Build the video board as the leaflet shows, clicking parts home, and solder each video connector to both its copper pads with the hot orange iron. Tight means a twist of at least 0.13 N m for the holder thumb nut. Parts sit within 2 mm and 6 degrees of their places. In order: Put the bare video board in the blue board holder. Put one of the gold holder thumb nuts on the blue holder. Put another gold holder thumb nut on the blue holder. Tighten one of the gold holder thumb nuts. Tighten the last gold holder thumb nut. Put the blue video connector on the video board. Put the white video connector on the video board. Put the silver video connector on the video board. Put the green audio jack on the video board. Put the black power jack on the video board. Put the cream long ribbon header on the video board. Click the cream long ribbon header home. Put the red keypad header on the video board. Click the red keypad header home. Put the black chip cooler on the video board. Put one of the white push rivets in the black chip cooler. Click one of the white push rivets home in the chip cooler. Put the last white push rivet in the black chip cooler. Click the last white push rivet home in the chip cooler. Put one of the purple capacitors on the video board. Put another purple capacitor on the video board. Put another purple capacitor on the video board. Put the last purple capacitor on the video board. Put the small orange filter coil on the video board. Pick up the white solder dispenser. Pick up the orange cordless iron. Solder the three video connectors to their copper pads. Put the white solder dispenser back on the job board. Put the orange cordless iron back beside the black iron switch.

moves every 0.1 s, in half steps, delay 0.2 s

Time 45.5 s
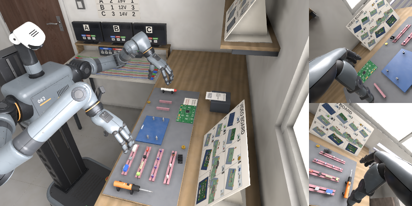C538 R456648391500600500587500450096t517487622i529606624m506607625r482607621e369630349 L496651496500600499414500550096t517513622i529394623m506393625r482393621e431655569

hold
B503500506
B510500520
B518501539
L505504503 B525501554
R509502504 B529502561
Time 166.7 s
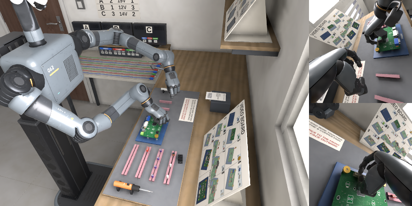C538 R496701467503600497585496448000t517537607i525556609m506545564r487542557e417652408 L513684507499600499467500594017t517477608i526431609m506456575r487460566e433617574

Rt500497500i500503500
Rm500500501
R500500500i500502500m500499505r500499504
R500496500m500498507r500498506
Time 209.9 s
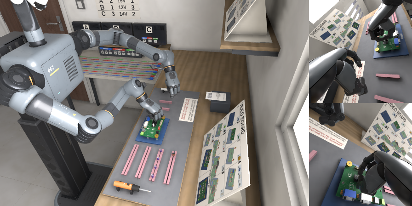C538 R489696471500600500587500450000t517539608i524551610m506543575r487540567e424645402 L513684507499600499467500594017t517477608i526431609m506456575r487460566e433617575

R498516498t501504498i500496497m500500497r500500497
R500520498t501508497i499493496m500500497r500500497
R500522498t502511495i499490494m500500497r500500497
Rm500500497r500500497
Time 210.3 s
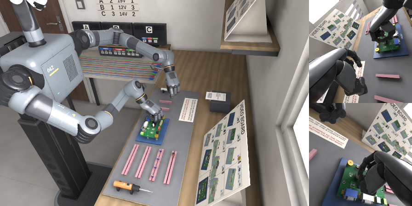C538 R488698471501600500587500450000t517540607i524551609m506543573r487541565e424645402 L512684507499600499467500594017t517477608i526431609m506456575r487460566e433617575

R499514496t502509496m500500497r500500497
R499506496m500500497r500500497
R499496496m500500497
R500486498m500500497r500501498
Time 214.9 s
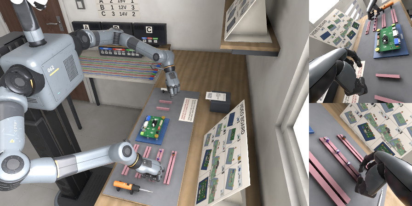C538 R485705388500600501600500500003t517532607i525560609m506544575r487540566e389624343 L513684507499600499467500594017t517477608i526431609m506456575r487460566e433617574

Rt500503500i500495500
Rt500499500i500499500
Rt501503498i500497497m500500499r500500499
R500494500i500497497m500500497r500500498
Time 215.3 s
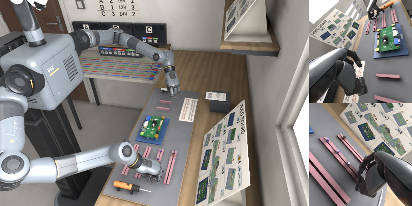C538 R485705388500600501600500500000t517534608i525555609m506544575r487540566e389624343 L513684507499600499467500594017t517477608i526431609m506456575r487460566e433617574

R500480500t501505498i500496498r500500497
R501458508m500500497
R502436524i500495498m500500497r500500497
R505440552t501505498i500494497m500500497r500500497e522482500
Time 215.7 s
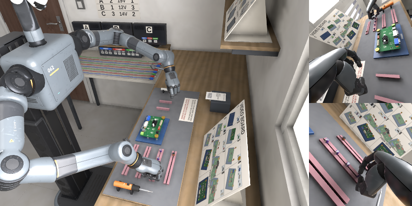C538 R485704388500600501600500500000t517534607i525555608m506544572r487541564e389623342 L513684507499600499467500594017t517477608i526431609m506456575r487460566e433617574

R507466584498502500500t501506498m500500497e542510517
R509490606498504500500m500500497r500500497e553536533
R510498614500504500500t501507497i499493496m500500497e557546545 L500500502
R508500614500504500500t502508496i500492495m500500497r500501497e558544553 L500500500
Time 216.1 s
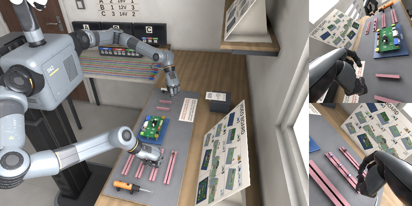C538 R486693398500600500600500499000t517534607i525554609m506544569r487541561e393621343 L512684507499600499467500594017t517477608i526431609m506456575r487460566e433617574

R508500612500504500500t502509496e559540558
R508500612500504500500t502510496i499491494m500501498e558538565
R508498612i499490494r500501499e557534571
R508500612500502500500t503511495e554530576
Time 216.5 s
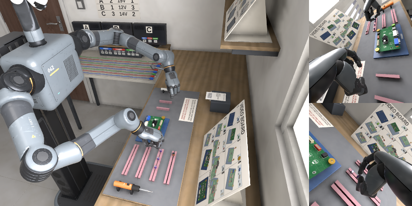C538 R488693423500600500600500496000t516535607i525554609m506544565r487541558e405631354 L512684507499600499467500594017t517477608i526431609m506456575r487460566e433617575

R510500612500504500500i499489493e553526582
R508500612t503512494i499488492e548522589
R508498612500502498500e543516592
R507500606500504498500i499487492e537510591
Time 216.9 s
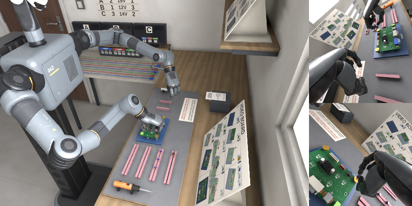C538 R490693447500600500600500494000t516535607i525554609m506545564r486542557e418637370 L513684507499600499467500594017t517477608i526431609m506456575r487460566e433617575

R507506594e529508584
R504516570e516508566
R503524540e505508540
R501522516e499506518
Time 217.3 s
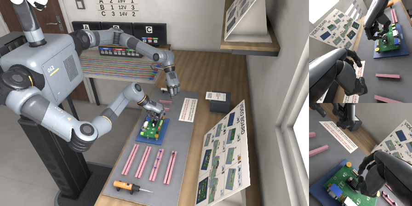C538 R491693470500600500600500492000t516535608i525554610m506545564r486542557e426640390 L512684507499600499467500594017t517477608i526431609m506456575r487460566e433617575

R499512504
hold
hold
hold
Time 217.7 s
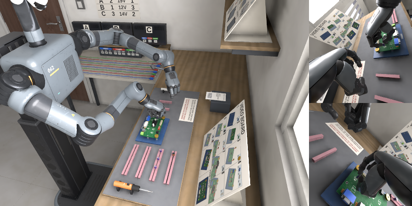C538 R492697476500600500600500492000t516535608i525554610m506545564r486542557e426641396 L513684507499600499467500594017t517477608i526431609m506456575r487460566e433617575

R500502500503504495500
R500506500505508493500
R500508500503508493500
R500506500
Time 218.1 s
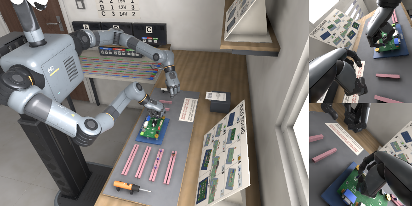C538 R492697476501600500600499491000t516535608i525554610m506545564r486542557e426641396 L513684507499600499467500594017t517477608i526431609m506456575r487460566e433617575

R500506500
R500506500
R500506498
R498508500
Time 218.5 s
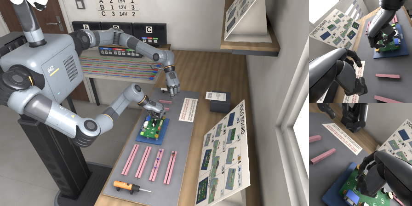C538 R492699476504600502599496487000t516535608i525554610m506545564r486542557e425643396 L512684507499600499467500594017t517477608i526431609m506456575r487460566e433617575

hold
hold
hold
R500510498500502500500
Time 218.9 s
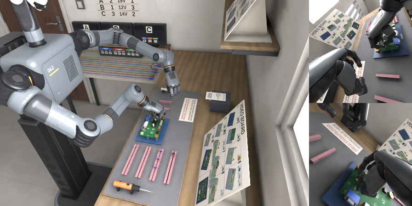C538 R492700476505600502599496487000t516535607i525554610m506545564r486542557e425643396 L512684507499600499467500594017t517477608i526431609m506456575r487460566e433617575

R500516498500504500500
R500520498
R500524500
R500524500t504512495i499487491
